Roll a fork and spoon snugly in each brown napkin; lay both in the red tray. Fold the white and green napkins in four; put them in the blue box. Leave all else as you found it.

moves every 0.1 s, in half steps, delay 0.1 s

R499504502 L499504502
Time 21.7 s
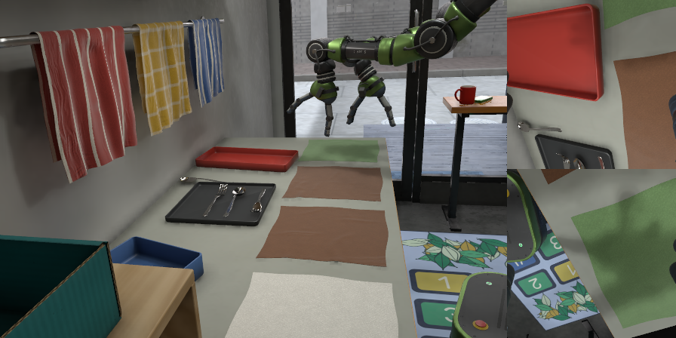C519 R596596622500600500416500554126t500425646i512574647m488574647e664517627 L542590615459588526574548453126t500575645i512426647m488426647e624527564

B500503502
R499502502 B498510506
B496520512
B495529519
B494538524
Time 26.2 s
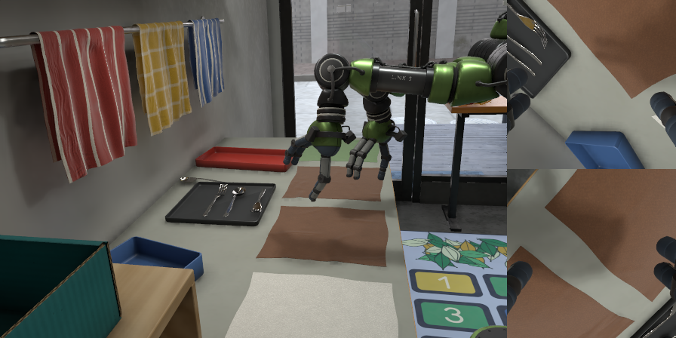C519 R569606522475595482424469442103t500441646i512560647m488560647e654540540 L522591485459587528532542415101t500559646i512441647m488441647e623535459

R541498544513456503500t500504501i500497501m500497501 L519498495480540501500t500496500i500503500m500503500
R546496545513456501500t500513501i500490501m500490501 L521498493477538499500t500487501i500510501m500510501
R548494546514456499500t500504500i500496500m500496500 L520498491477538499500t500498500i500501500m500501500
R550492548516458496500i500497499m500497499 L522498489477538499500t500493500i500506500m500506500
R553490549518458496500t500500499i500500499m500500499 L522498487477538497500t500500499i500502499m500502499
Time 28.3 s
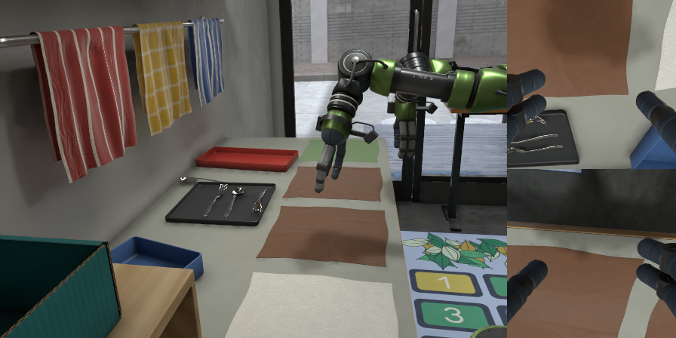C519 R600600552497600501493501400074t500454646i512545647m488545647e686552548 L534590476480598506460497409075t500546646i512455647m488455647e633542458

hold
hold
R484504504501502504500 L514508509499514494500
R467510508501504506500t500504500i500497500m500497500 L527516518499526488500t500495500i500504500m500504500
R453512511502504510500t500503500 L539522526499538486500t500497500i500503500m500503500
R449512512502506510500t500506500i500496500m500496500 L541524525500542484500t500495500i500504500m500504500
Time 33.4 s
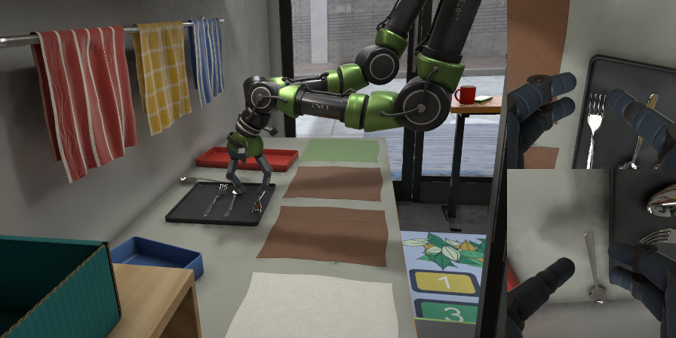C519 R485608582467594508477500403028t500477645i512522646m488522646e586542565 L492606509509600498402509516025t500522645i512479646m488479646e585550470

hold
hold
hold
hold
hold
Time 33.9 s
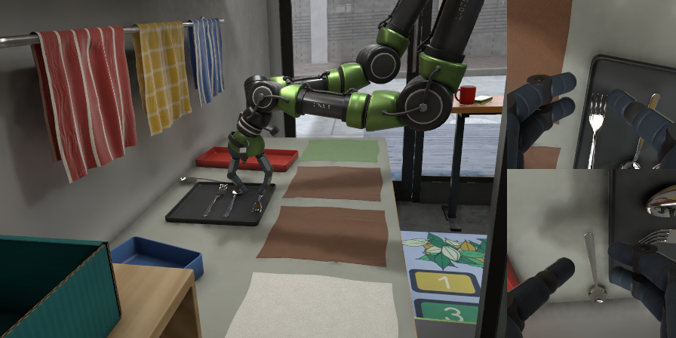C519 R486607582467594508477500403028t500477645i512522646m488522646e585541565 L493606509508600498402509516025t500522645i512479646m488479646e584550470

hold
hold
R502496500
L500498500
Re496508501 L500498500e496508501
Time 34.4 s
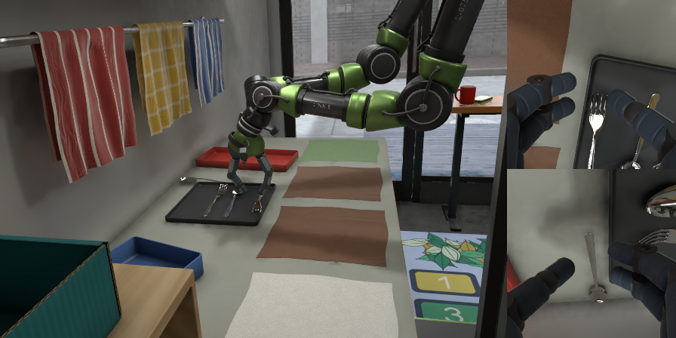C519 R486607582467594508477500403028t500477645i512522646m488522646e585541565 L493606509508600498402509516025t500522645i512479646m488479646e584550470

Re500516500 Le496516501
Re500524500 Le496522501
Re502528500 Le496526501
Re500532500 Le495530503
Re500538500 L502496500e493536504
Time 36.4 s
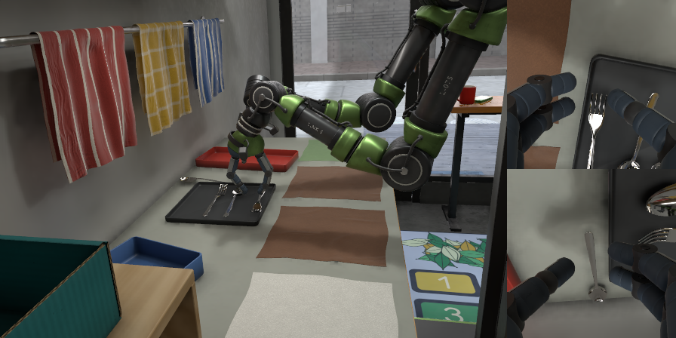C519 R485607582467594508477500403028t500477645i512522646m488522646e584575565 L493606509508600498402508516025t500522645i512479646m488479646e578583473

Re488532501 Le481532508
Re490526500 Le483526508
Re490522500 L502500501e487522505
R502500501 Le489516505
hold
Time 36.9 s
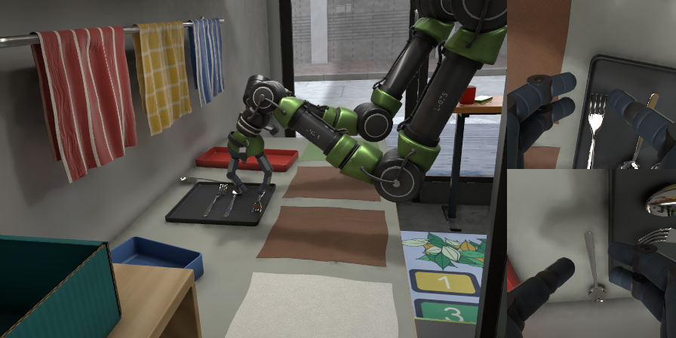C519 R485607582467594508477500403028t500477645i512522646m488522646e582582565 L493606509508600498402508516025t500522645i512479646m488479646e575590475

L502500500
hold
R502500500
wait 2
R471510509i500499500m500499500
R439522519500500498500i500501500m500501500
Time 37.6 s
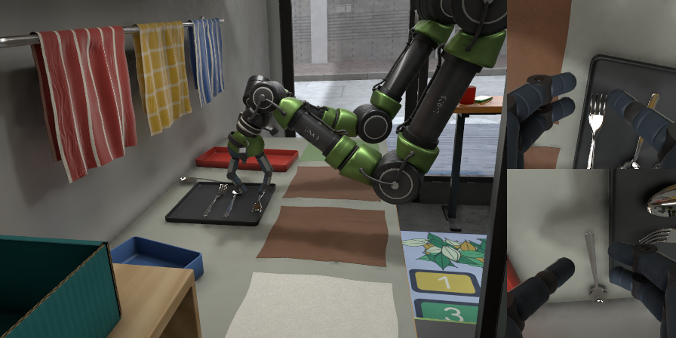C519 R485608582467594508477500403028t500477645i512522646m488522646e581583565 L493606509508600498402509516025t500522645i512479646m488479646e574591475

R414530527499498496500t500504499i500498500m500498500
R406534526499498496500t500502500
R404534527499498496500t500503499
R408532528t500499500
R424530524t500499500
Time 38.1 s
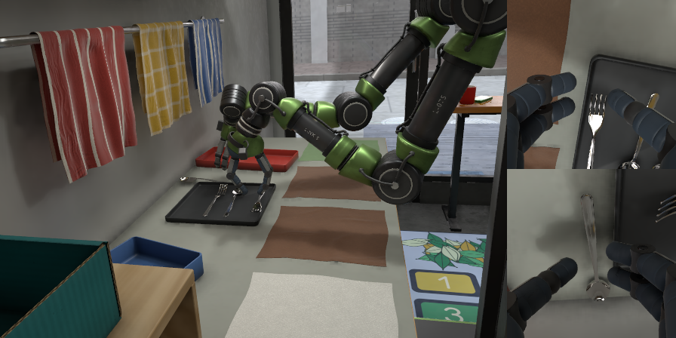C519 R467614588470595508477501403023t500480645i512520646m488520646e568574567 L493606509508600498402509516025t500522645i512479646m488479646e574591475

R439530521500500500500
R450530516
R458530514
R474520510
hold
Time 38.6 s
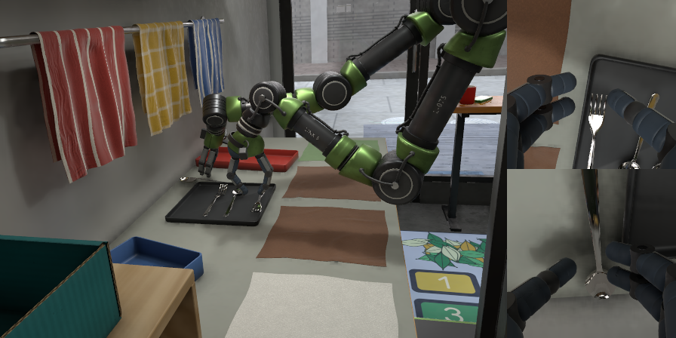C519 R455621592470595508477501403024t500479645i512520646m488520646e554558569 L493606509508600498402509516025t500522645i512479646m488479646e574591475

hold
hold
hold
hold
R500508502t500499500i500501500m500501500
R501518504
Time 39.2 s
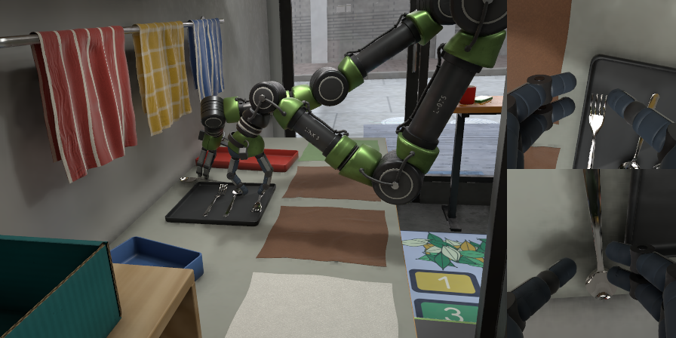C519 R454622592470595507477501403024t500479645i512520646m488520646e552555569 L493606509508600498402509516025t500522645i512479646m488479646e574591475

R501522506
R504520507
R505512505
R505504503
hold
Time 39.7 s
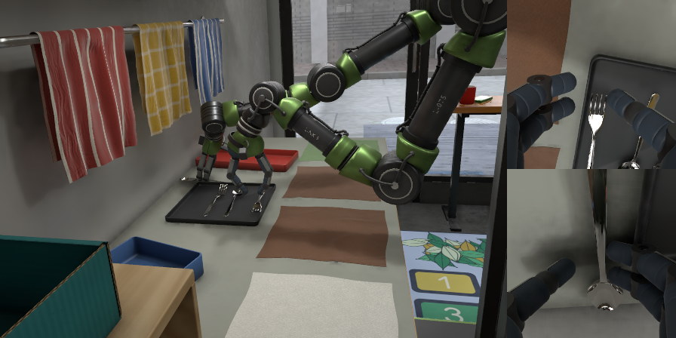C519 R453626593470595507477501403026t500478645i512521646m488521646e550552570 L493606509508600498402509516025t500522645i512479646m488479646e574591475

hold
Rt500504500i500496500m500496500
hold
hold
Rt500504500i500496500m500496500
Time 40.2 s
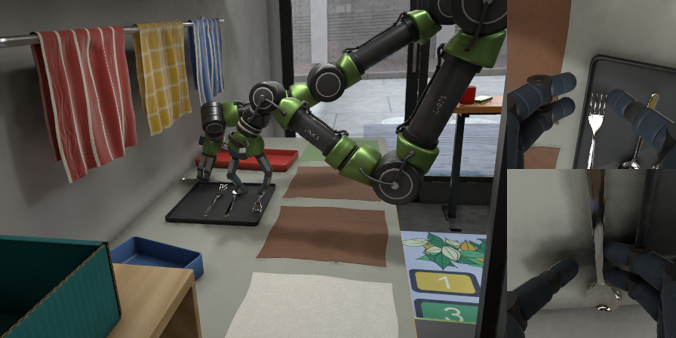C519 R453626593470595507477501403020t500481645i512518646m488518646e550552570 L493606509508600498402509516025t500522645i512479646m488479646e574591475

Rt500504500i500496500m500496500
Rt500504500i500496500m500496500
Rt500504500i500496500m500496500
Rt500504500i500496500m500496500
Rt500504500i500496500m500496500
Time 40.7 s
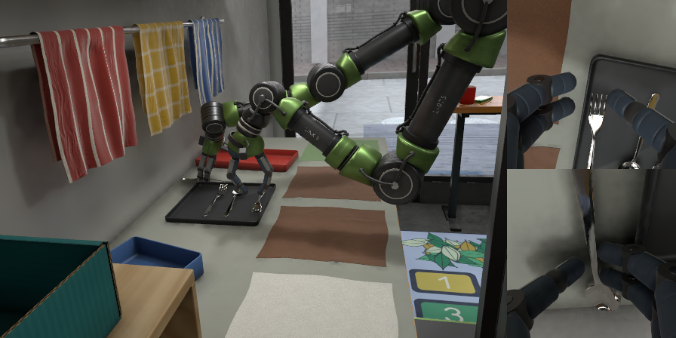C519 R453626593470595507477501403010t500486645i512513646m488513646e550552570 L493606509508600498402509516025t500522645i512479646m488479646e574591475

Rt500504500i500496500m500496500
Rt500504500i500496500m500496500
Rt500499500i500495500m500501500
Rt500502499i500498499m500498499
Rt500507496i500495497m500494497
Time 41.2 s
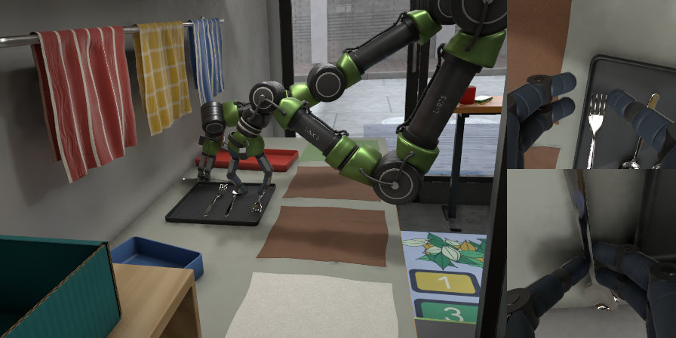C519 R453626593470595507477501403004t500489646i512509647m488510647e550552570 L493606509508600498402509516025t500522645i512479646m488479646e574591475

Rt500513494i500493496m500491496
Ri500492496
Rm500492497
Rt500504499i500493497m500496499
Ri500496498
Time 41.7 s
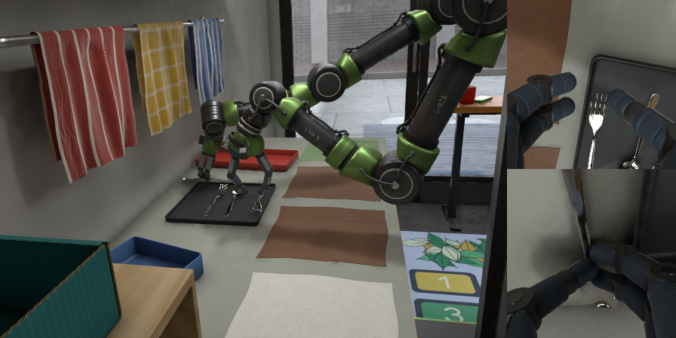C519 R453626593470595508477501403000t500496642i512508645m488506645e550552570 L493606509508600498402509516025t500522645i512479646m488479646e574591475

Ri500495498m500497499
Rt500503499m500496499
Rt500504498i500494498m500495498
Rt500505498i500493498
R506496501t500506497i500493497m500494497
R506490501
R506484501i500493497
R506476501m500495498
R514468497
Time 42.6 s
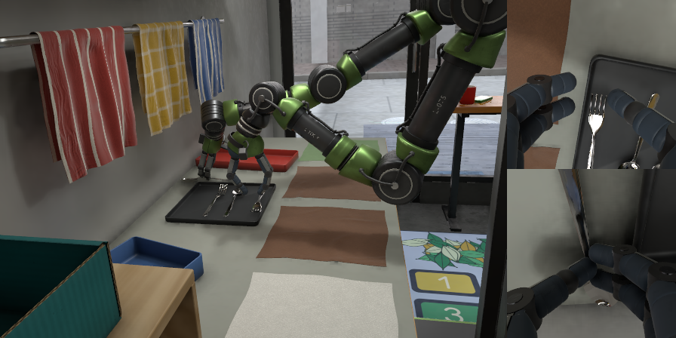C519 R453625594470595507477501403000t500496642i512507645m488505644e551553570 L493606509508600498402509516025t500522645i512479646m488479646e574591475

R521460495
R525456494
R527456494t500505498i500495498m500495498
R519468495
R512482497t500493503i500504502m500504502
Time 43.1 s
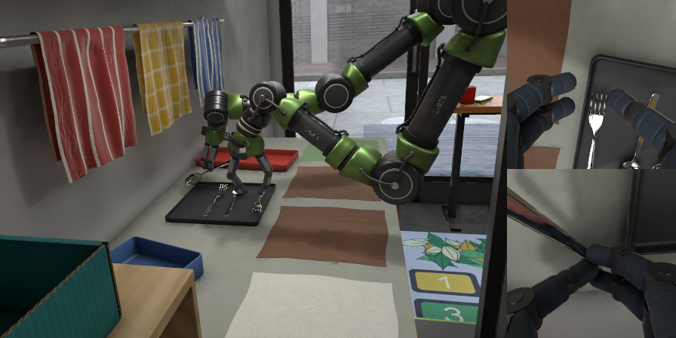C519 R457617593470595508477501403000t500497642i512505645m488504644e556561569 L493606509508600498402509516025t500522645i512479646m488479646e574591475

Rt500498502i500500501m500501501
Rt500503499i500496499m500497499
Rt500509496i500492497m500493497
Rt500509496m500492497
Ri500493497
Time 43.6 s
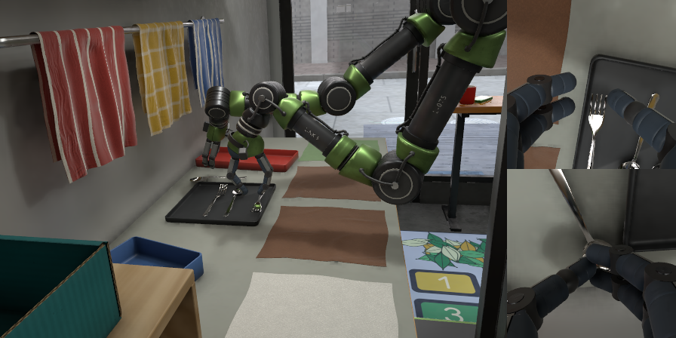C519 R458615592470595507478501403000t500496643i512504645m488504645e557562569 L493606509508600498402509516025t500522645i512479646m488479646e574591475

hold
hold
R504504501499492496500t500506497i500495498m500495498
R507510503498484492500t500500499i500500499m500501500
R509514504500480490500t500491502i500508501m500508501
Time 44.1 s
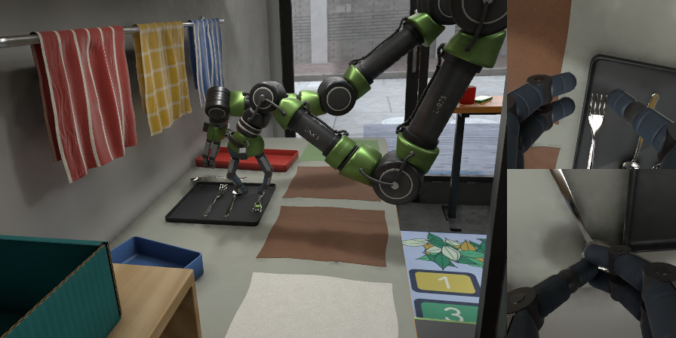C519 R458615592470595507478501402000t500496643i512503645m488503645e557562569 L493606509508600498402509516025t500522645i512479646m488479646e574591475

R509516504499478488500t500491503m500508502
R509516504499478488500t500487503i500512502m500512502
R509516504497476488500t500494501i500506501m500506501
R509516504497476488500t500491500i500509500m500509500
R509516504498478490500i500506500
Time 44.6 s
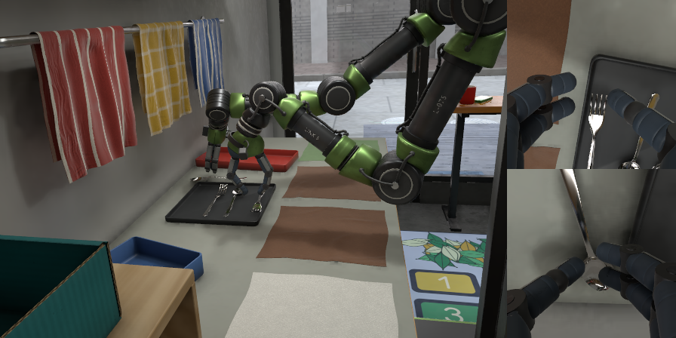C519 R459619593478598502494501400012t500485646i512514647m488514647e557562571 L493606509508600498402509516025t500522645i512479646m488479646e574591475

R507518503500484492500
R506518501
R504520501
R504520501
R504520501
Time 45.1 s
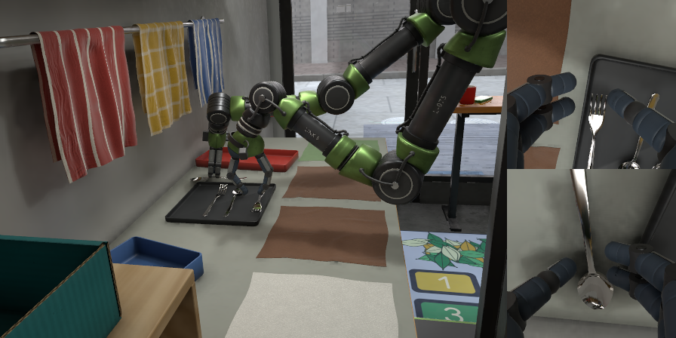C519 R460623594483599499504500400024t500479645i512519646m488520646e557562571 L493606509508600498402509516025t500522645i512479646m488479646e574591475

R504520501
R504514499
hold
hold
hold
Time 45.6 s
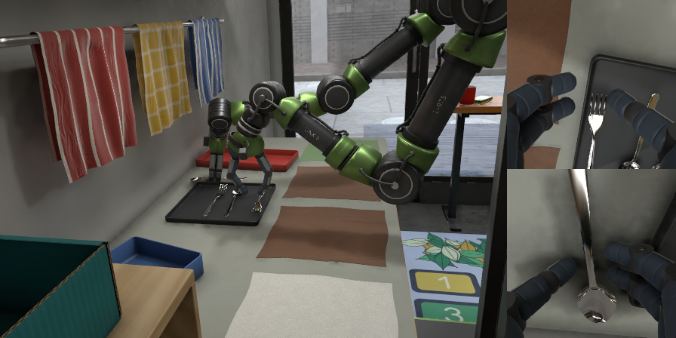C519 R461627594483599499504500400024t500479645i512519646m488520646e557562572 L493606509508600498402509516025t500522645i512479646m488479646e574591475

hold
R502500501t500504500i500496500m500496500
Rt500505500i500495500m500495500
hold
Rt500505500i500495500m500495500
Rt500505500i500495500m500495500
Rt500505500i500495500m500495500
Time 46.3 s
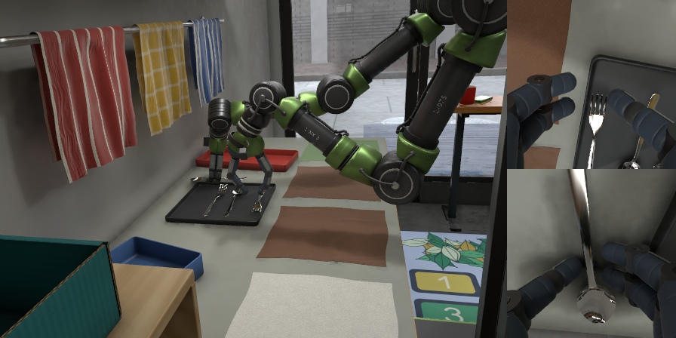C519 R461627594483599499504500400015t500484645i512516647m488515647e557561572 L493606509508600498402509516025t500522645i512479646m488479646e574591475

Rt500505500i500494500m500495500
Rt500505500i500494500m500495500
Rt500505500i500494499m500495500
Rt500499500i500493499m500500499
Ri500493499m500501500
